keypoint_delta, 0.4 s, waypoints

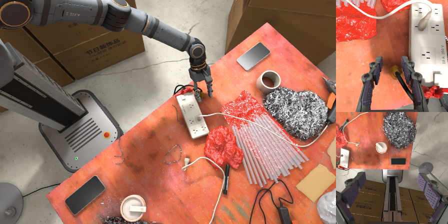R -183 444 -153, 0 100 0, -77 0 -63, 106. L 150 981 351, 24 80 -55, -91 -1 -41, 42. Camera 1012, -1 96 27, 100 1 0

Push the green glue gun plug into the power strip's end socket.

R500500500500500500500500500 L506488486504500503496500500
